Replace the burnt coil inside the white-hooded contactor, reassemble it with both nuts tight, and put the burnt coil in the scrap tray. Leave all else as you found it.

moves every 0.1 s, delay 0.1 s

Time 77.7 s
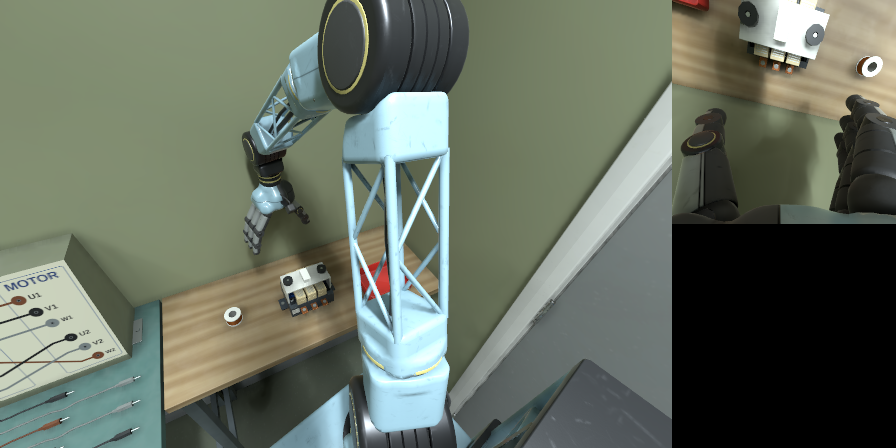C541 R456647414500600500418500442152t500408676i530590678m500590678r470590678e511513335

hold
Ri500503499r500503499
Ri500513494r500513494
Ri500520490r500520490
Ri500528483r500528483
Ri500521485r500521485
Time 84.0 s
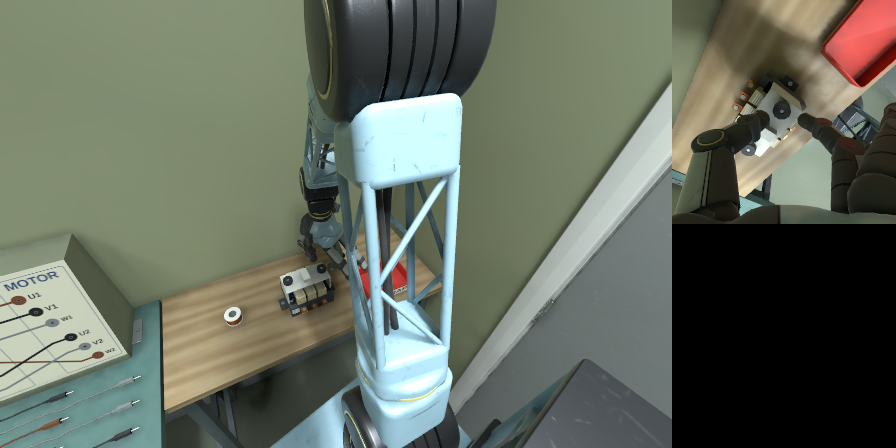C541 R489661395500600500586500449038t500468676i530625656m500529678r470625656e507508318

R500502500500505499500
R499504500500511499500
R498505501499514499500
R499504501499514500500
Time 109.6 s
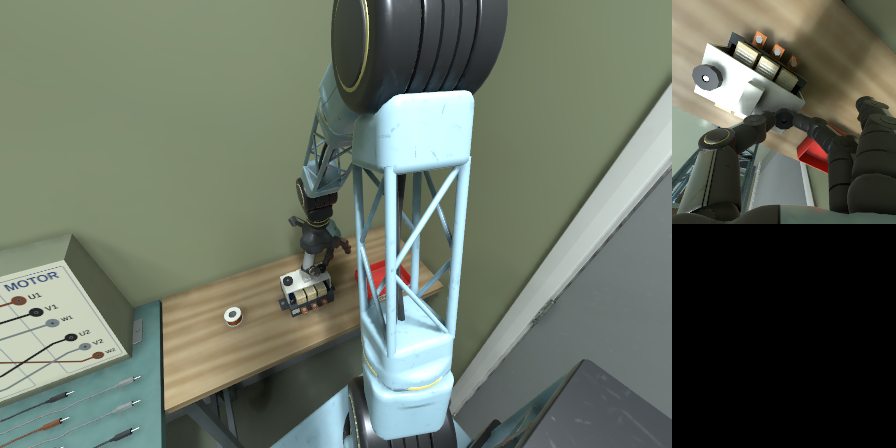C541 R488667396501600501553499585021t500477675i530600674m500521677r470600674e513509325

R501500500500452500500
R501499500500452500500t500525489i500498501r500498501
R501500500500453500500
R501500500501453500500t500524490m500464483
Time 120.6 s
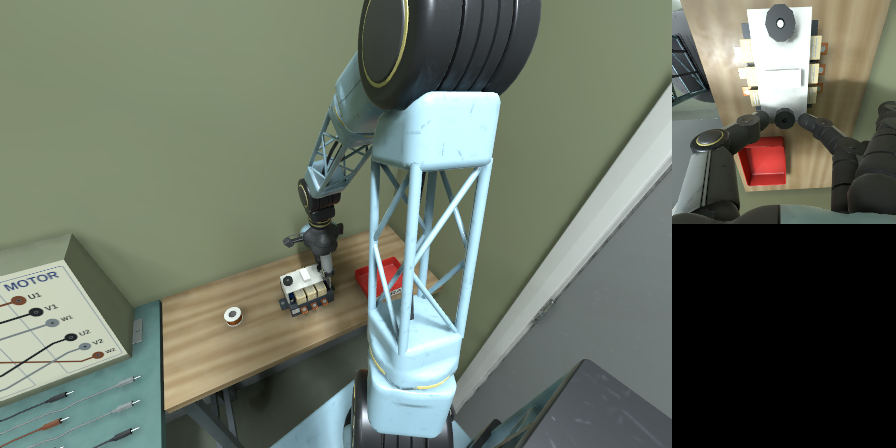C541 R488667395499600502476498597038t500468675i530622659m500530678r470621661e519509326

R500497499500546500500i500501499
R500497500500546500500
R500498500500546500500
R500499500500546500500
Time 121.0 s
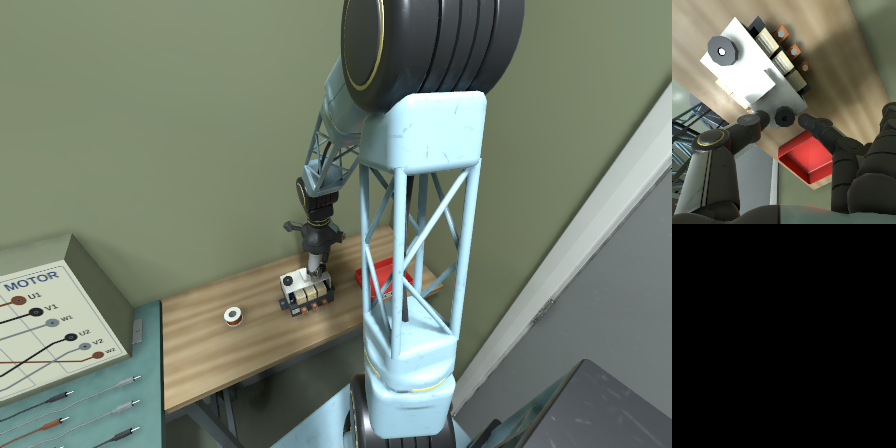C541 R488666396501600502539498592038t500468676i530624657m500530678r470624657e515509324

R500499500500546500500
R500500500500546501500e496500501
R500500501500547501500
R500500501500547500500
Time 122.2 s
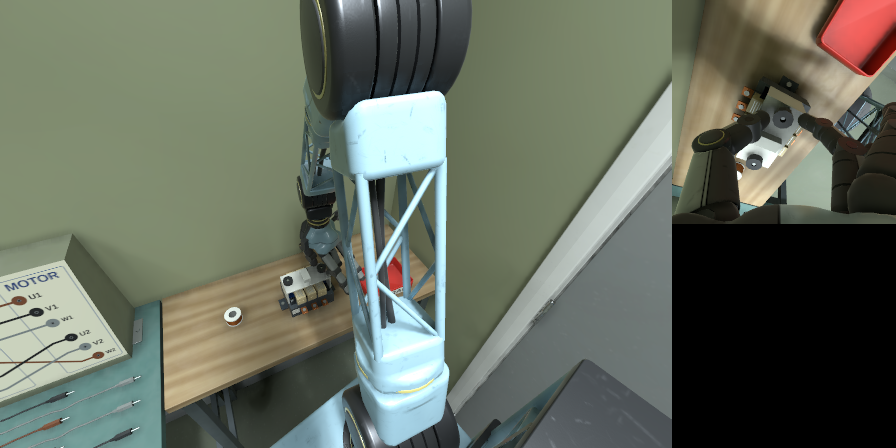C541 R488667395502600499573498432038t500468676i530624657m500530678r470625657e506509324

R500500500500509500500
hold
hold
R500500500500500500500
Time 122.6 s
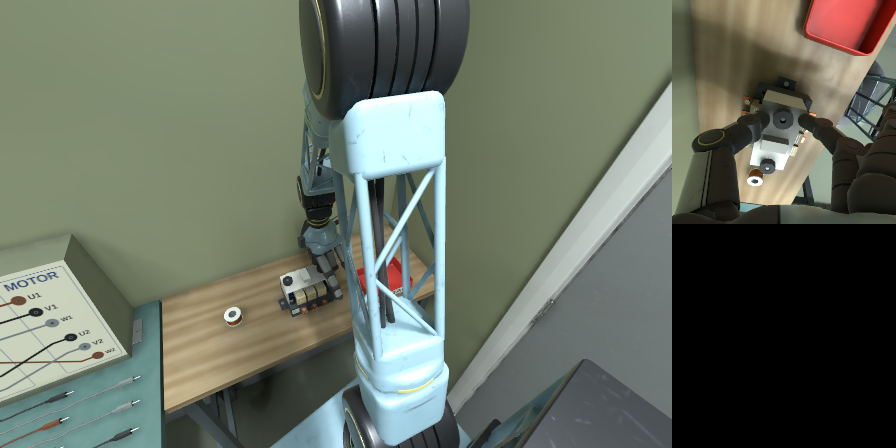C541 R488667395501600499560498420038t500468676i530624657m500530678r470625657e506510324

hold
Rt500503500m500499501
Rt500506500m500495501
R500500500500499501500m500496500
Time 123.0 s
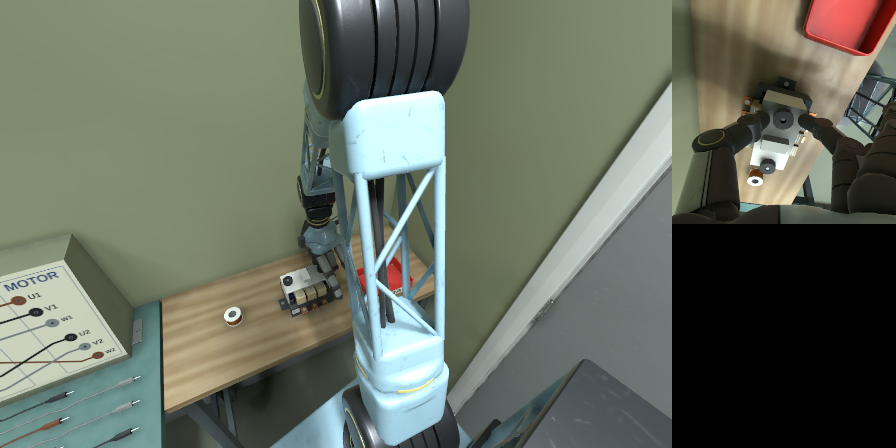C541 R488667396501600499560498420038t500469676i530624657m500530678r470625657e506510324

Rt500506500m500494500
Rt500505500m500494500
Rt500510497i500498502m500484495r500497503
R500500500499496500500t500522491i500495505m500468485r500494506
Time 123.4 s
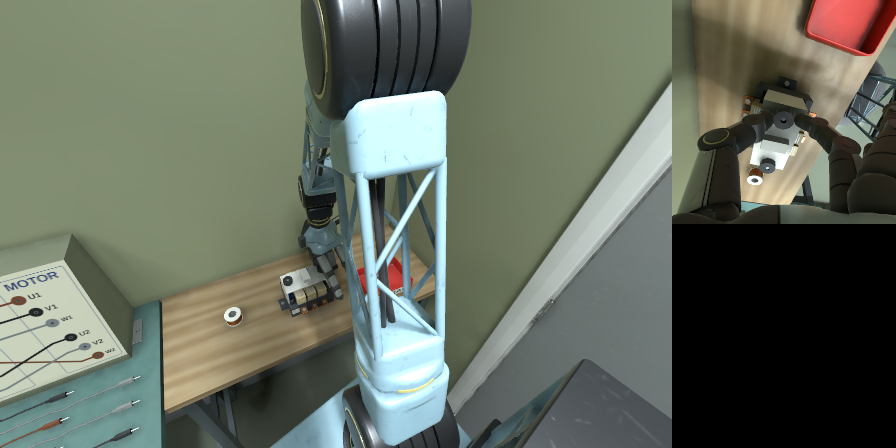C541 R488667396500600499561499421026t500474676i530624657m500524678r470625657e506510324

R500500500500484500500t500517493i500493506m500476489r500493506
R500500500500471500500t500518493i500492506m500477490r500492506
R500499500500461500500i500492506m500476490r500491507
R500499500500455499500t500519493i500492506m500473489r500494504
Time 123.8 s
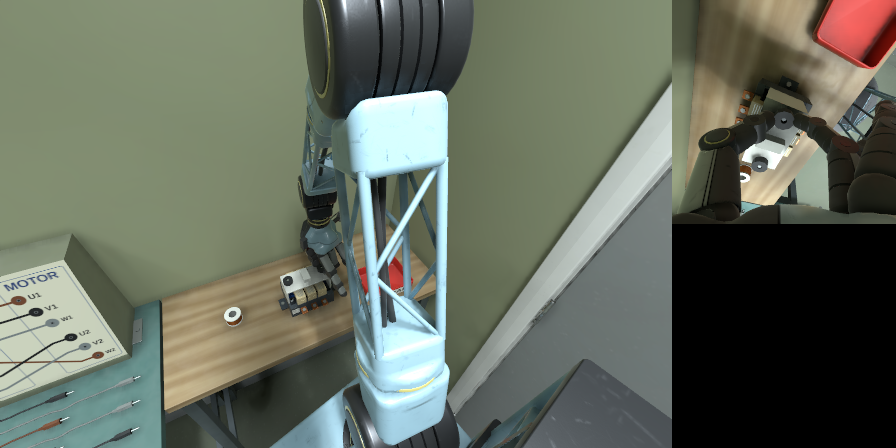C541 R488667396501600499575499434022t500476676i530617663m500521677r470615665e507510324

R500499500501452500500i500492505
R500499499501452500500i500492505
R500499500500452500500t500518493i500492505m500474489r500502499
R500499500500452500500t500517494i500492505m500475490
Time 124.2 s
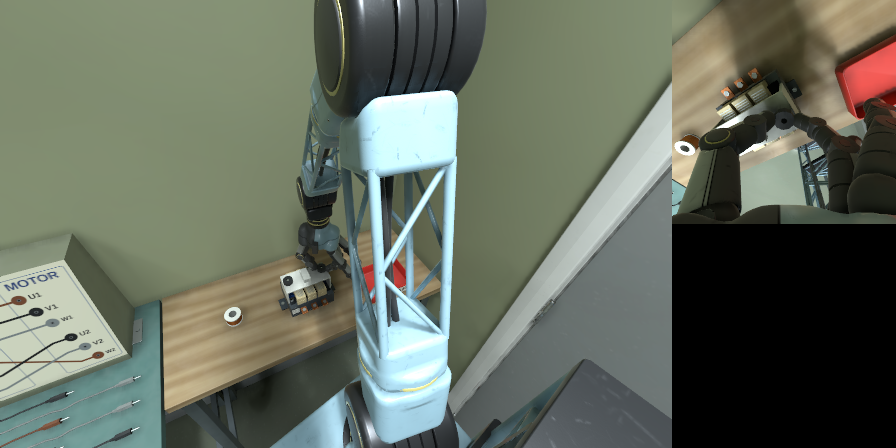C541 R488667396501600500600499493021t500477676i530607670m500521678r470604673e509509325

R500499500500452500500i500492504m500476490
R500499500500453500500t500516494i500495502
R500500500500453500500i500497501m500477491
R500499500500454500500t500515494i500496501e512500501
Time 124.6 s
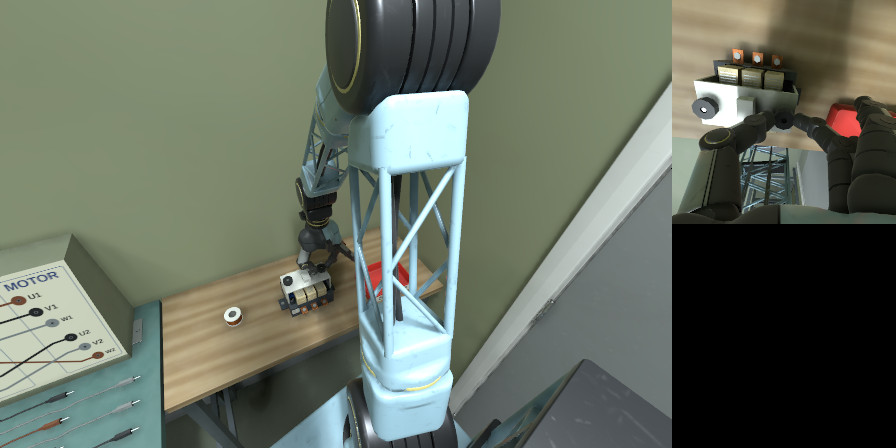C541 R488667396501600501583498556022t500477676i530598675m500522678r470607671e512509325

R500499500500454500500m500478491
R500500500500454500500i500498501
R500499500500454501500t500515495
R500499500500454501500
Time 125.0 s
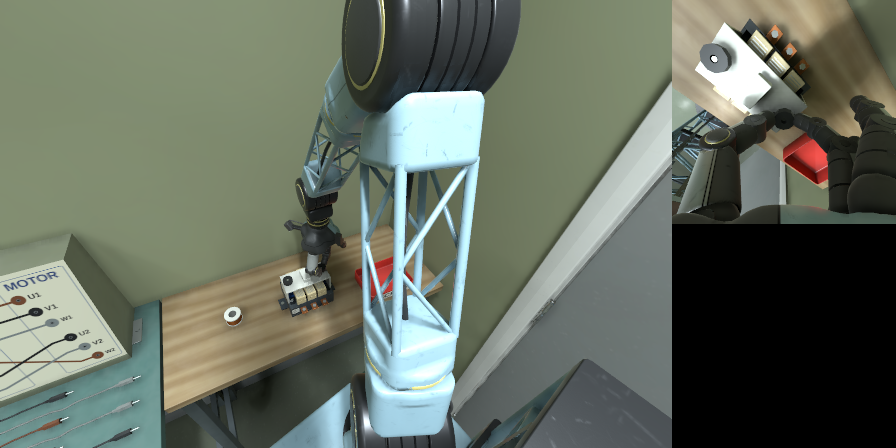C541 R488667396501600501532499595022t500477676i530594676m500522678r470607671e516509326

R500500500500454500500
R500500500501454500500
R500499500500454500500t500514495m500479492
R500499500500453500500e514501505
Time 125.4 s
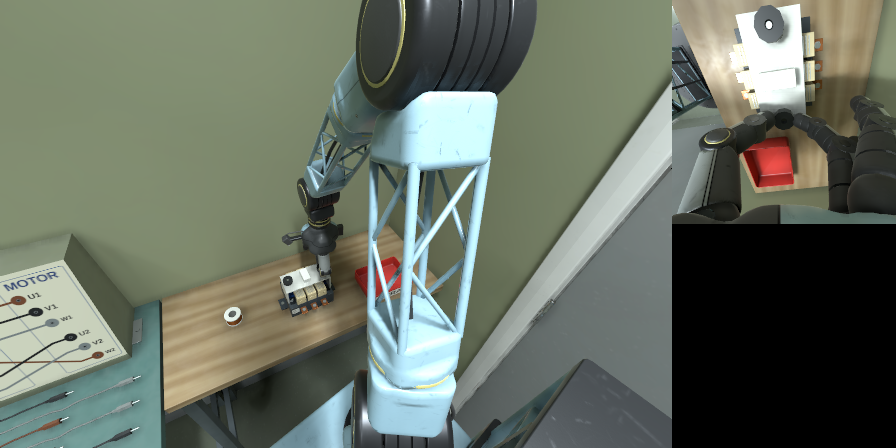C541 R488667396499600502469498595022t500476676i530595676m500521678r470607671e520510327

R500500500500453500500
R500500499500453500500m500480492
R500500499500457500500
R500500500500463500500t500513495
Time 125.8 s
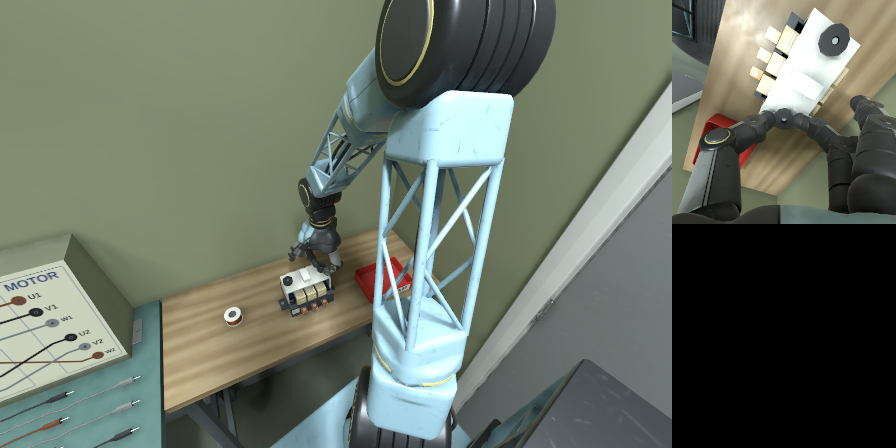C541 R488667396498600501417498556022t500477676i530595676m500522678r470607671e525510329

R500499499500474500500
R500500499500483500500
R500500499500492500500
hold
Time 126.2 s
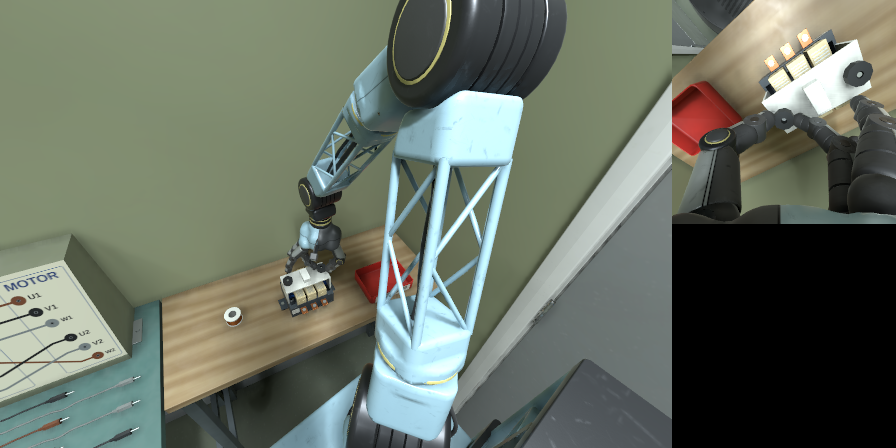C541 R488667396498600500402498519022t500477676i530595676m500522678r470607671e528511330

Rt500514495m500478492
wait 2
Rt500509497m500487495
Rt500501499m500498499r500501500
R500500499500501500500t500499500m500501500
R499500500500502500500
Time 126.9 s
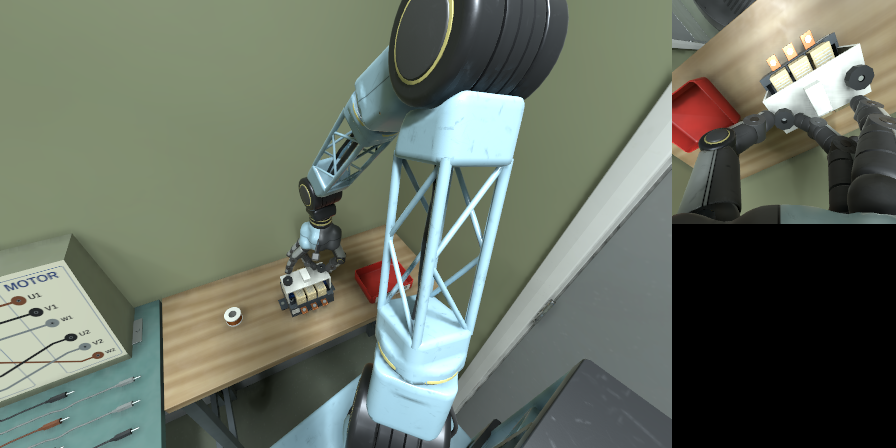C541 R488667396498600500401498517024t500476676i530595676m500523678r470607671e528511330

R499499500500506500500t500499500
R500499500500512500500t500499500m500501500r500499501
R500499499500526500500t500496500m500504500r500498502
R500500500500539500500t500493500i500514493m500506500r500507495
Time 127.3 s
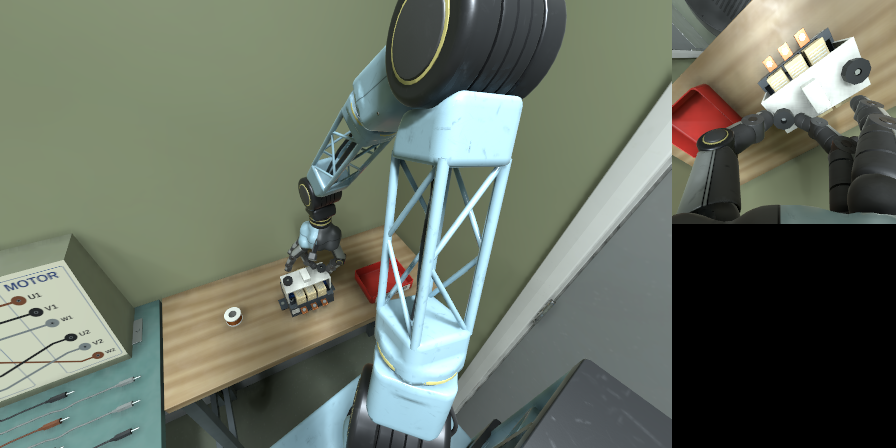C541 R488667396498600500404498529027t500474676i530595676m500524678r470608671e527511329

R500500500500546500500t500494500i500520489r500510493
R500500500500547500500t500497500i500519488
R500500500500547500500i500515490r500509493e491499497
R500500500500547500500i500511491r500507494
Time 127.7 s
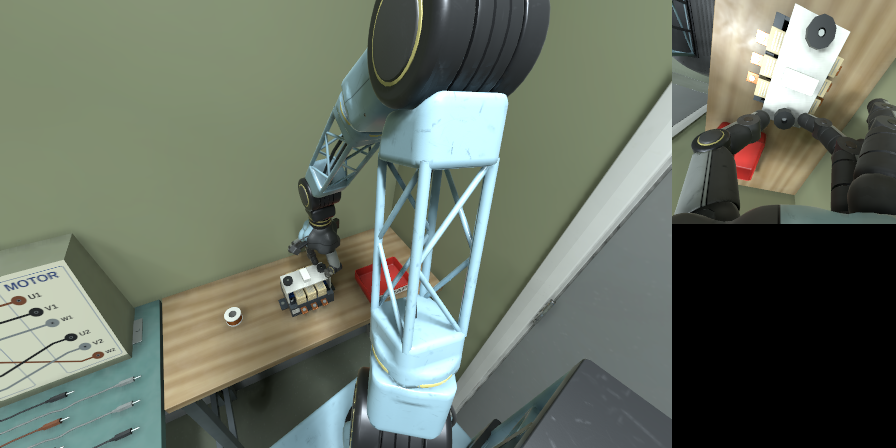C541 R488667396499600501440498580038t500468676i530614665m500529678r470616664e522510327

R500500500499548500500i500508493r500506495
R500499499500548501500i500505496r500505496
R499498500500547500500r500505496
R500497500500547500500
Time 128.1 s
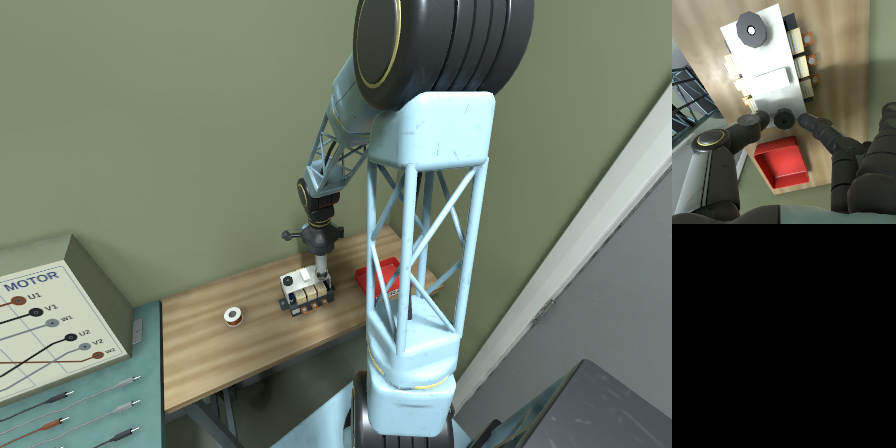C541 R488667395499600502502498600038t500468676i530625657m500530678r470622659e519509326

R500497500499547500500
R500498500500547500500
R500498500500547500500
R500499500500548500500
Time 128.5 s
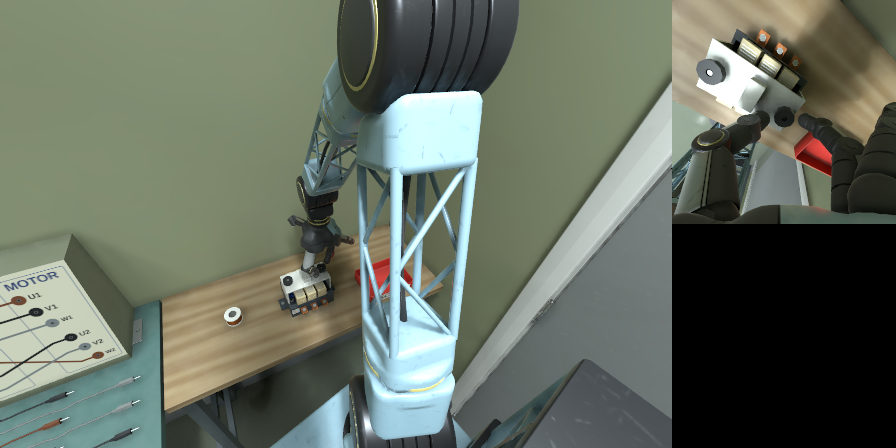C541 R488666396501600501563499578038t500468676i530625657m500530678r470625657e514509324

R500500500500548500500e495500500
R500500501500547500500
R500501501500545500500
R499502500500540500500
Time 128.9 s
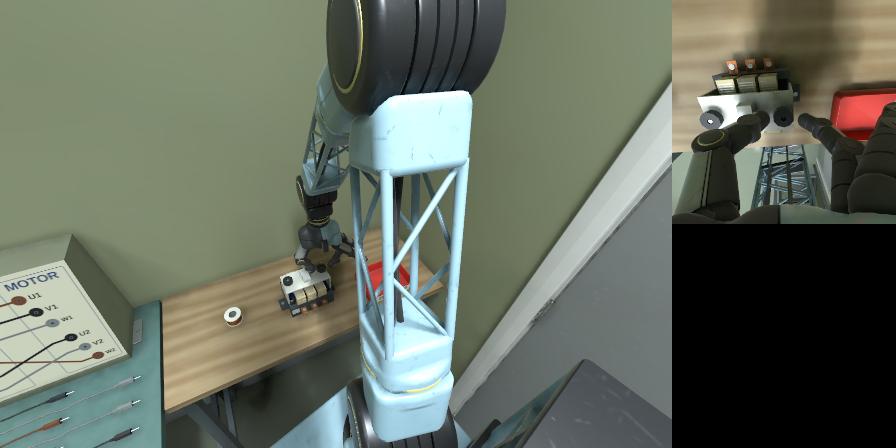C541 R488665396501600500597499522038t500468676i530625657m500530678r470625657e512509324

R499503500500533500500
R500503500500522500500
R501503500500513500500
hold
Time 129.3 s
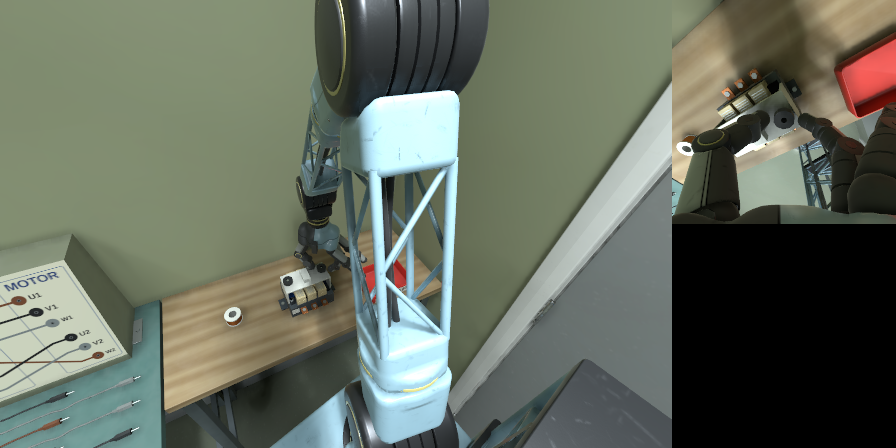C541 R488667396501600500598499481038t500468676i530625657m500530678r470625657e509509324

hold
hold
Rt500503500m500497500
Rt500505500m500494500
Rt500505500
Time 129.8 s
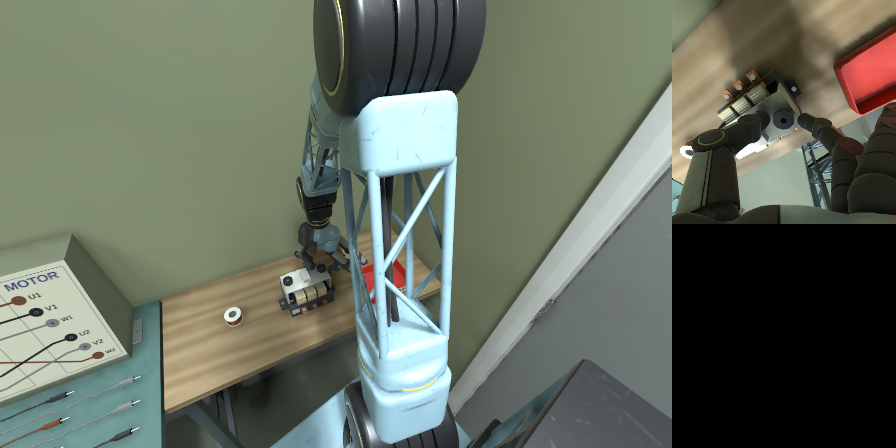C541 R488667396502600500598498479036t500469676i530625657m500528678r470625657e509509325

R500499501500499500500t500505500m500494500
Rt500505500m500495500
R500500500500497500500t500510497i500499501m500485495r500497502
R500500500500486500500t500521491i500495504m500469485r500494505
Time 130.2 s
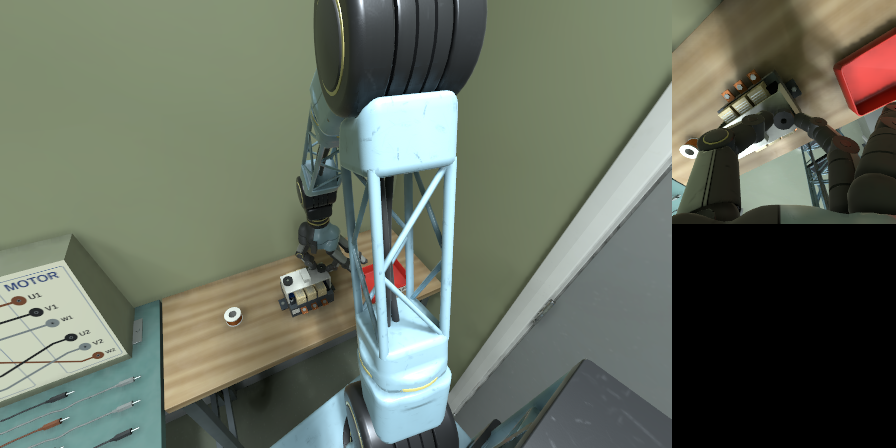C541 R488667396502600500598498480025t500474676i530625657m500523679r470625657e509509325

R500500500500473500500t500527487i500491507m500460478r500493506
R500499500500462500500t500523490i500492506m500465483r500492506
R500499500500456500500t500522491i500492506m500466484r500492506
R500499500500453500500i500492505r500492506
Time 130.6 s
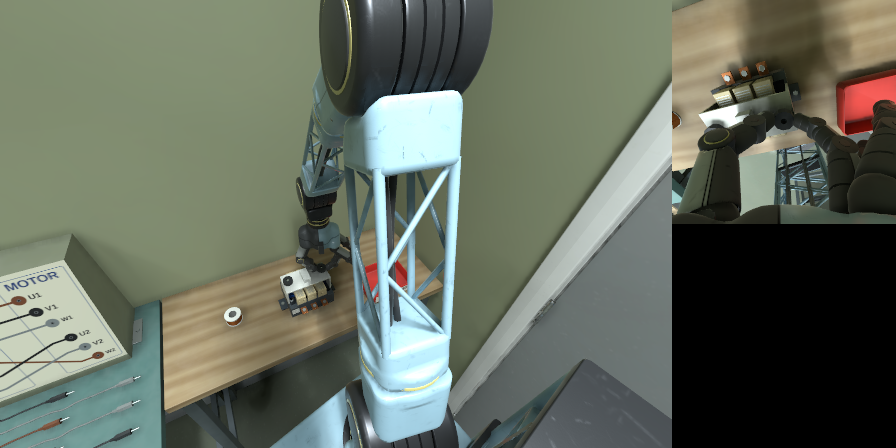C541 R488667396502600500598498520021t500477675i530616664m500521677r470616664e510509325

R500499500500453500500i500492505r500492505
R501499499500453500500i500492505r500492505e512500501
R501499499500454500500t500521491i500492505m500467484r500492505
R501499500500453500500t500521492i500492505r500492505
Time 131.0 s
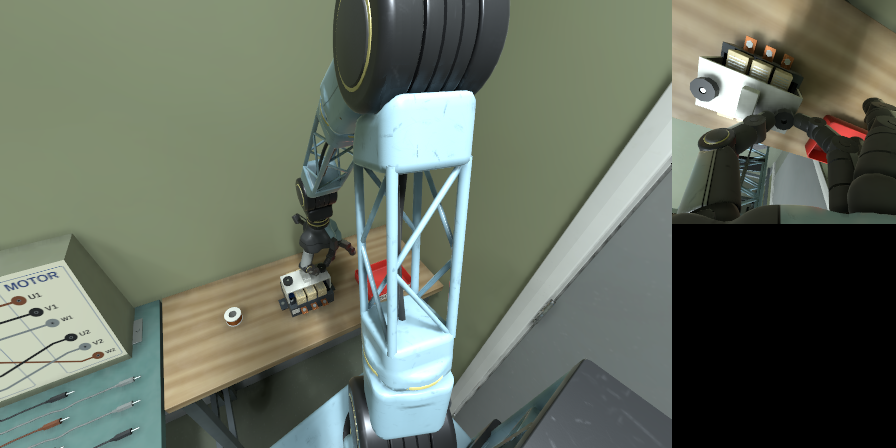C541 R488667396501600501565498576021t500477675i530606670m500521677r470606670e514509325

R500499500500453500500i500491504m500467485r500492504
R501499500500453500500
R501499500500454500500i500495502m500468485
R500499499500454500500t500520492r500497501
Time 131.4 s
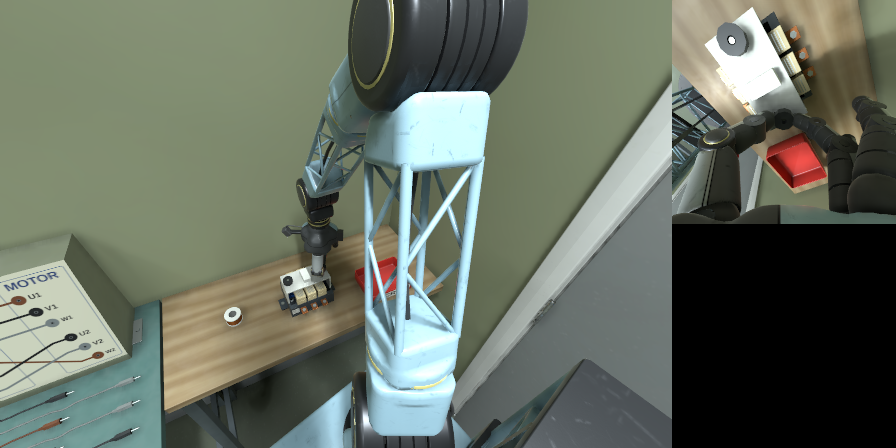C541 R488667396500600502506498600021t500476675i530596675m500521678r470597675e517509326

R501499499500453500500m500469486r500497501
R501499500500453500500m500470486e514501504
R501499500500453500500t500519493m500470487
R501499500500453500500
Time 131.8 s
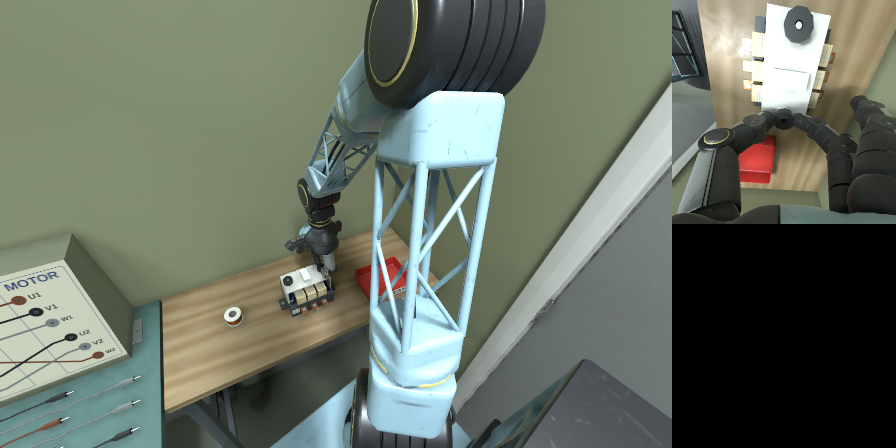C541 R488667396499600501444498583021t500476675i530595676m500521678r470595676e522510327

R500499500500454500500m500471487
R500500500500459500500
R500500500500465500500t500517494m500472488
R500500500500475500500
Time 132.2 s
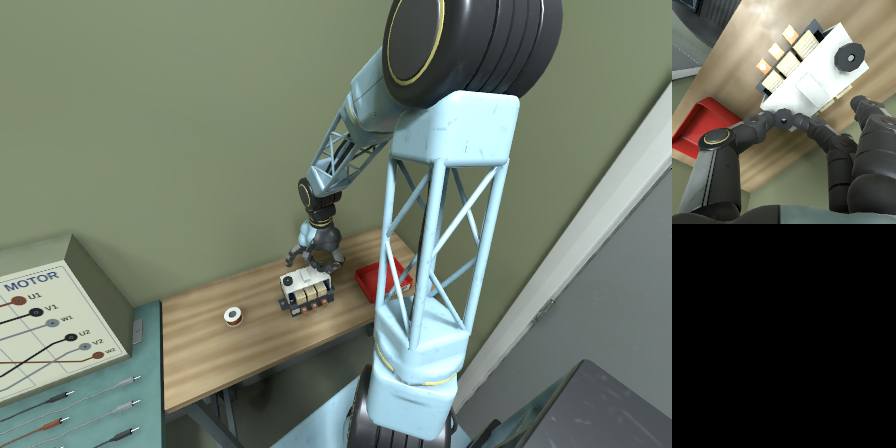C541 R488667396498600501407498536021t500477675i530595676m500521678r470594676e526511329

R500500500500484500500
R500499500500493500500m500473488
R500497500
R500496499500500500500
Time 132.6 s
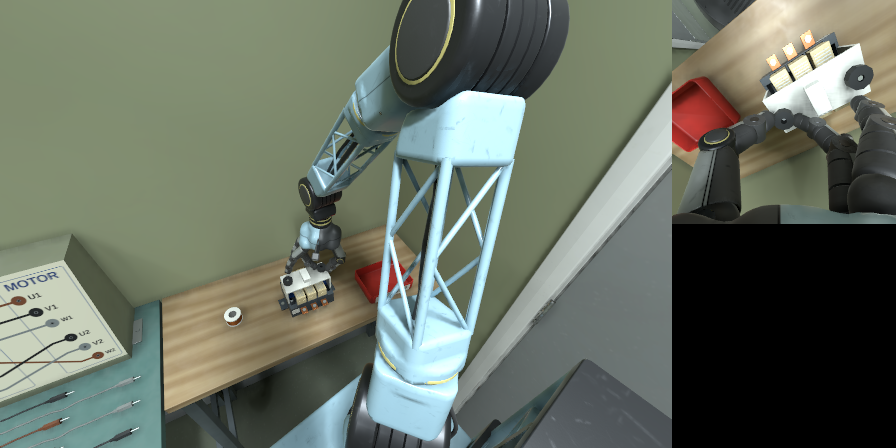C541 R488666396498600500401498516021t500476675i530595676m500521678r470594676e528511330

R500496500
R500497500
hold
R500499500
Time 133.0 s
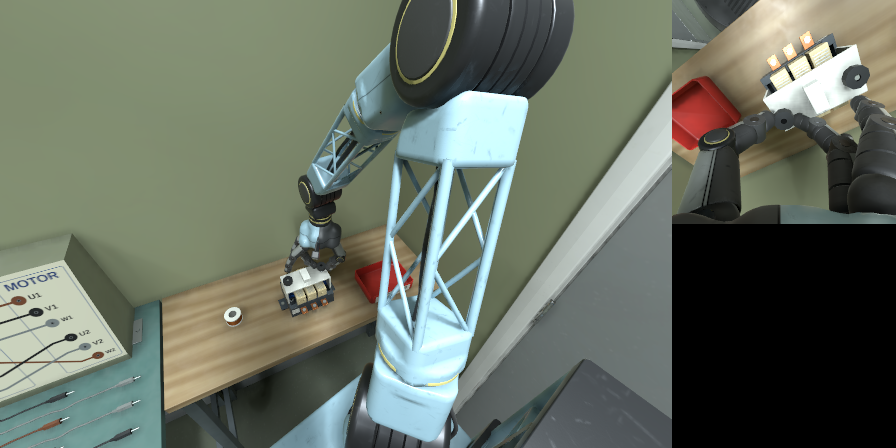C541 R488665396498600500401498516021t500476675i530595676m500521678r470594676e528510328

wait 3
R500493500t500515495m500476490
R500487499t500513496m500479492
R496484495500502500500t500511496m500482493
R490488488500505500500t500510497m500484494
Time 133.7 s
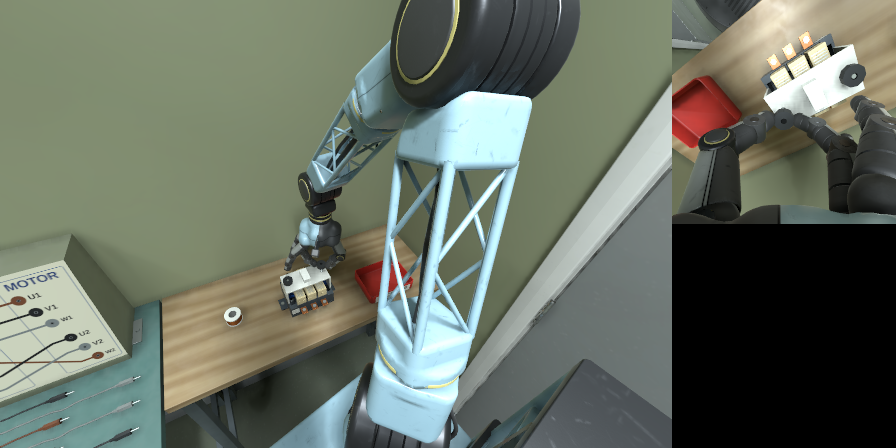C541 R488662396498600500401498517022t500476675i530595676m500521678r470594676e528510326

R480493477500510500500t500509497m500485495
R471497465499514500500m500486495
R464502455499518499500t500508497
R460507452499519499500m500487495
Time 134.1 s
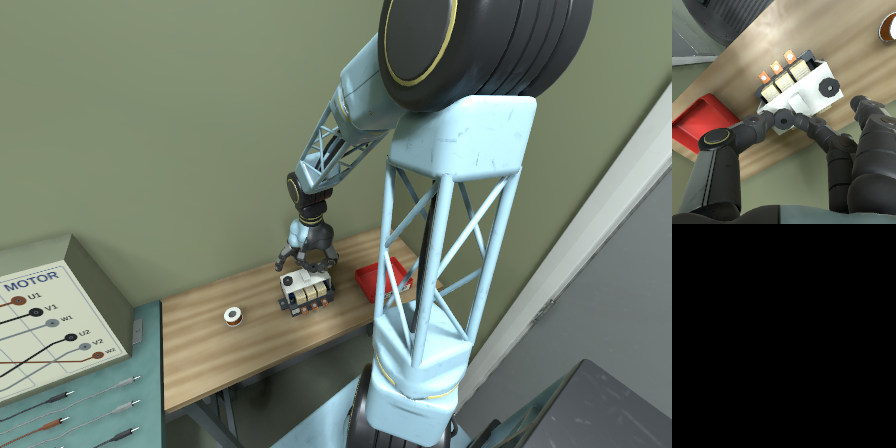C541 R481659387498600500404498529022t500476676i530595676m500521678r470594676e523507318

R462513453499519499500
R466519458499517500500m500487496e489502505
R476528469499513501500t500508498m500488496e491506522
R484536481499508501500e490510536
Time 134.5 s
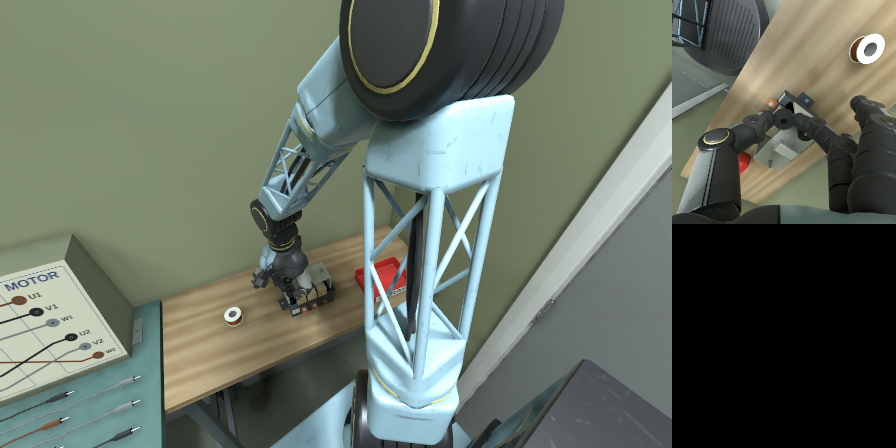C541 R466664369501600500415500552023t500476675i530595676m500521678r470594676e516506315

R493542491e487514544
R497544497e484518545
R500541499e482518540
R500536500e480516533
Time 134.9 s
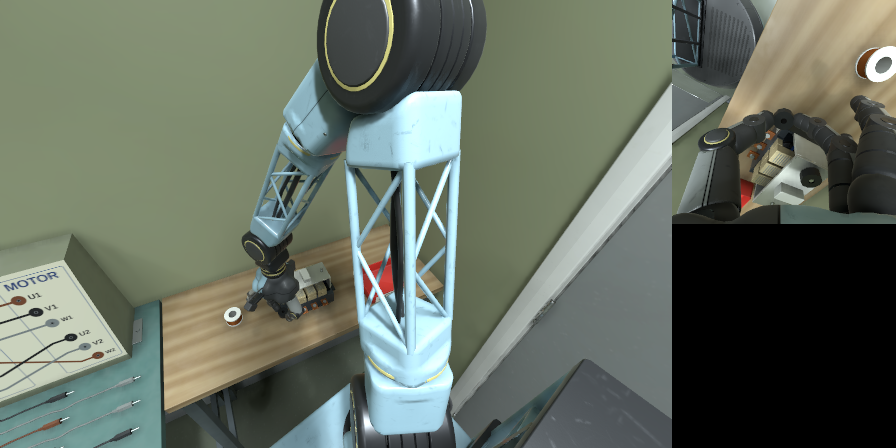C541 R462679364500600499419500558023t500476676i530595676m500522678r470594676e511511331

R500525500e483512522
R501515500501500500500e488507512
R501508500e493504505
hold
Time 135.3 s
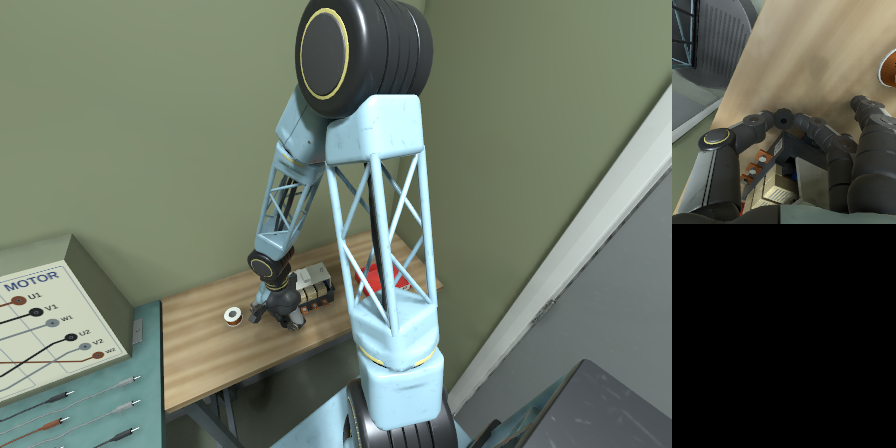C541 R462691364500600499419500558023t500476676i530595676m500522678r470594676e505517341

R500502500
hold
hold
R500500501t500505498m500491497
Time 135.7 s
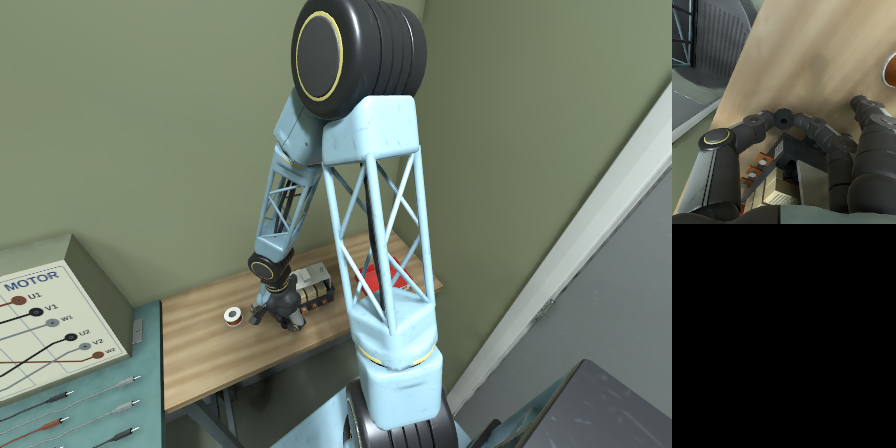C541 R462691364500600500419500558023t500476676i530595676m500522678r470594676e504517342

Rt500502499m500497499
R500499500t500499500m500501500
hold
Rt500499500
R500498500t500499500m500501500
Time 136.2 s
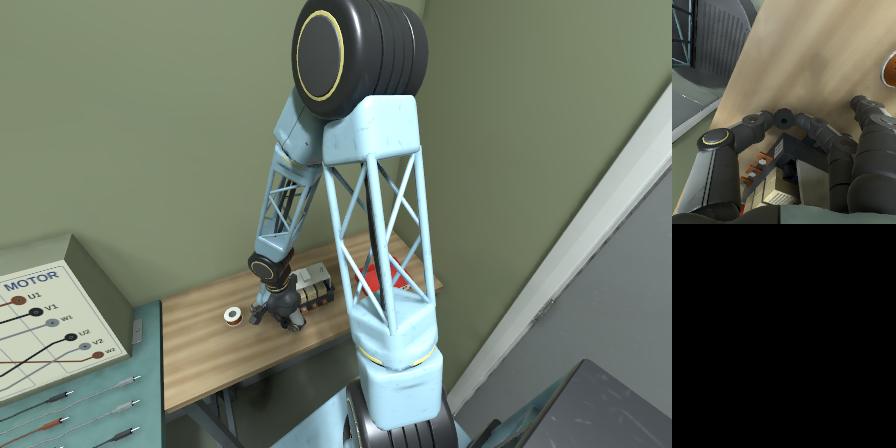C541 R462691364500600500419500558026t500475676i530595676m500524678r470594676e504517341

R500489500t500497500m500503500
R500477500t500493500i500510495m500507500r500510495
R500466500t500495500i500517491m500505500r500517491
R500461502i500517490r500517491
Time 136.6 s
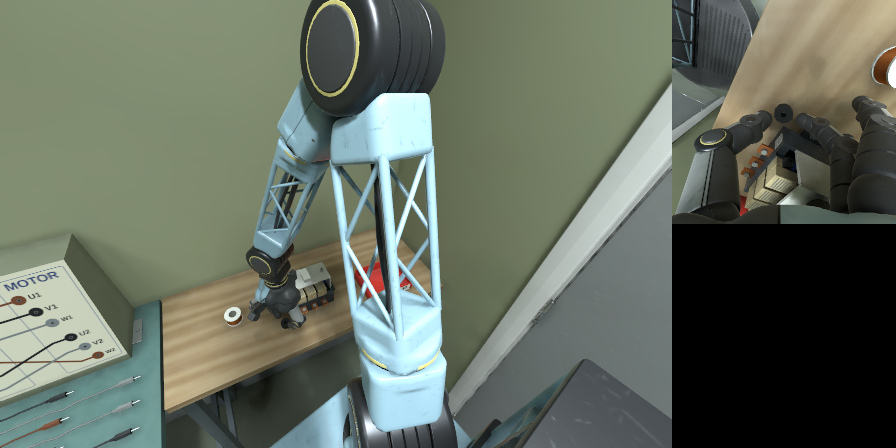C541 R462685364500600500419500558034t500470676i530600674m500528678r470599674e507515338

R501459509i500516489r500516489
R502458518i500513490r500514490
R503461536499499500500i500510493r500511491
R504466549499498500500i500506495
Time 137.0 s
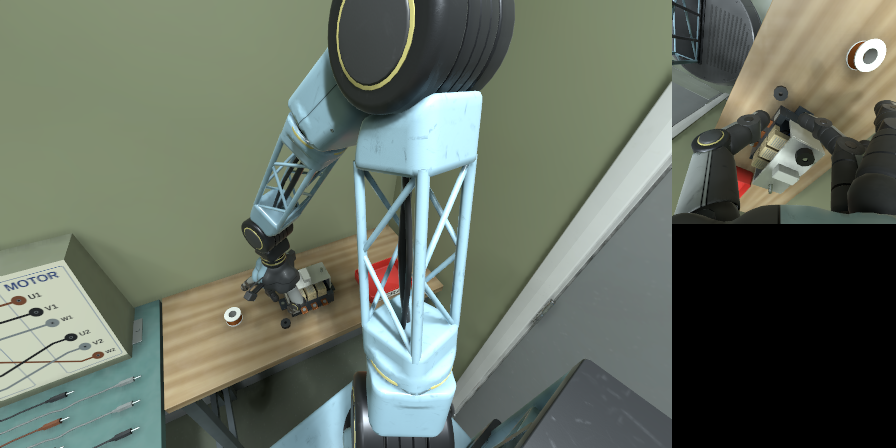C541 R462669369500600501419500558038t500469676i530620661m500529678r470621660e514509323

R504477546i500503497
R503487531500499500500r500503497
R501497514r500503497
R501503505r500503497
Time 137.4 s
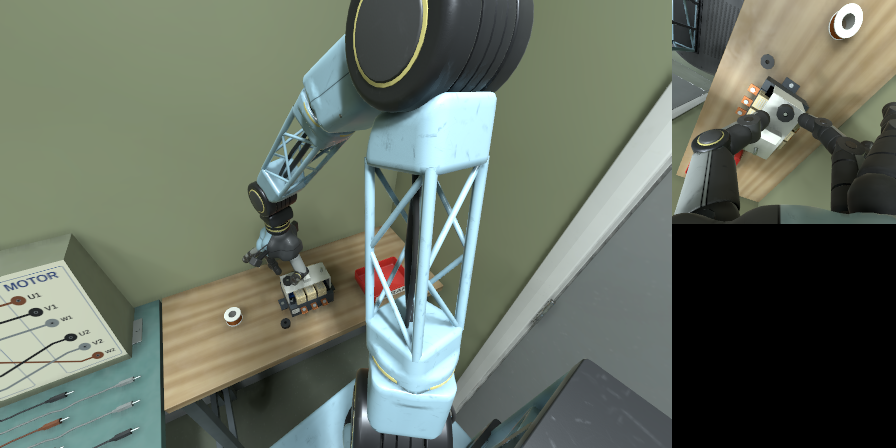C541 R463660384499600500417500556038t500469676i530624657m500530678r470620661e518509324

R501504501
R500502500r500503497
Rr500503497
Rr500503497
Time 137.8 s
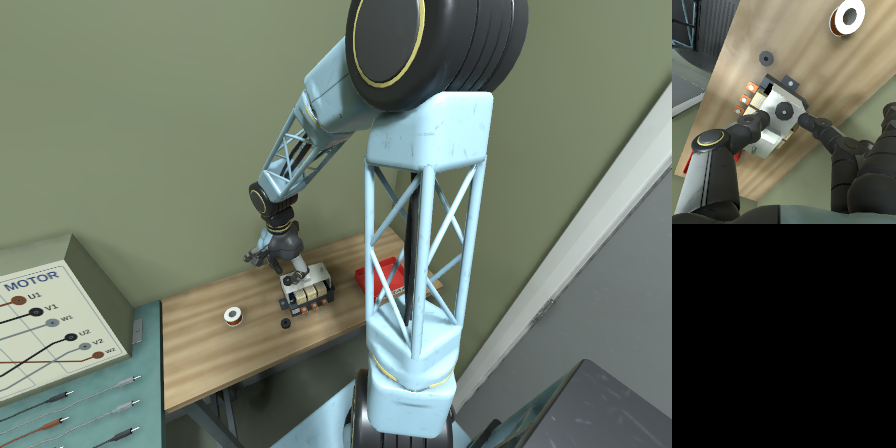C541 R464661385500600500417500556038t500469676i530624657m500530678r470618663e518509326

Rr500504497
hold
hold
R500503500500506500500r500505496
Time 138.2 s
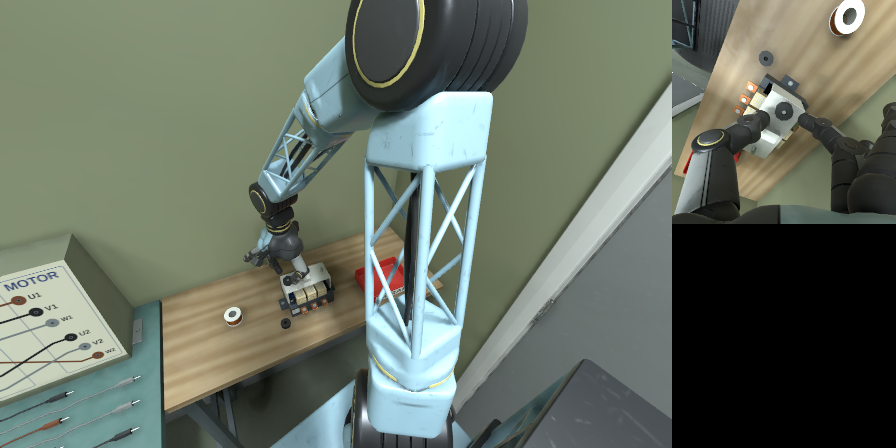C541 R464662385500600500417500556038t500469676i530624657m500530678r470619662e518509325

R500506500500513500500r500505496
R500508500501516501500r500504496
R500507500501515501500
R500509499501510500500r500503497
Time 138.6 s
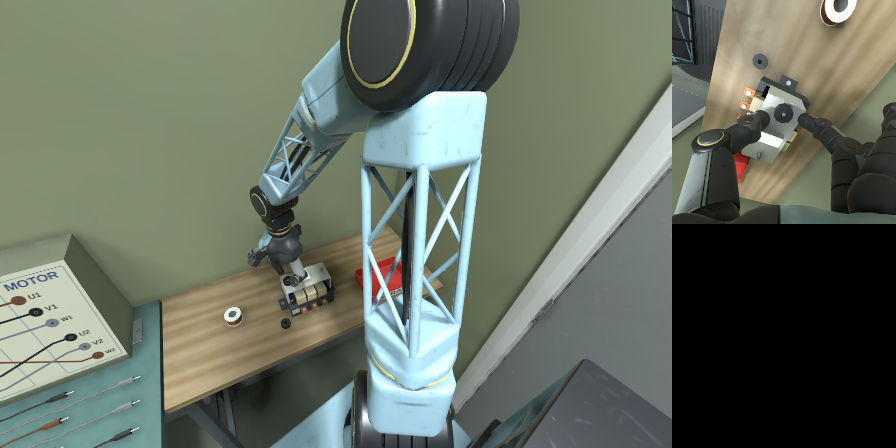C541 R464664385499600501428499569038t500469676i530624657m500530678r470622659e517510326

R500511499500504500500r500503497
R500511500
R501506500r500505496
hold
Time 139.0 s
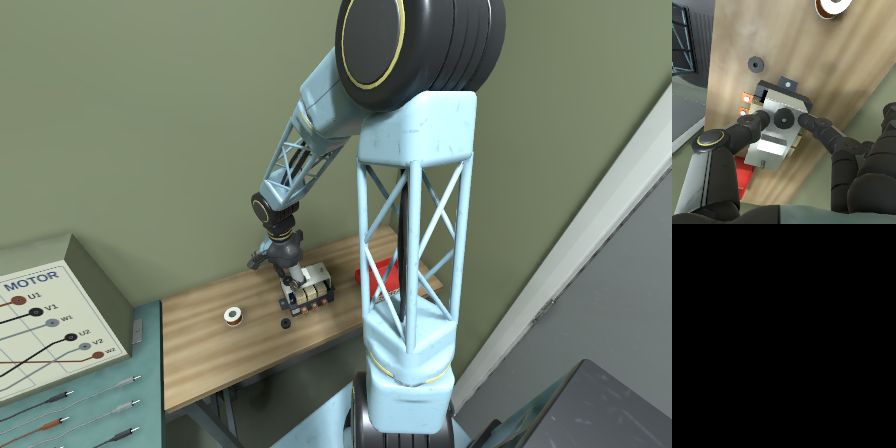C541 R463667385499600501432499573038t500469676i530624657m500530678r470621660e516511329

R500502500r500503497
hold
hold
Rt500502501m500496500
R500501500t500504501m500494500
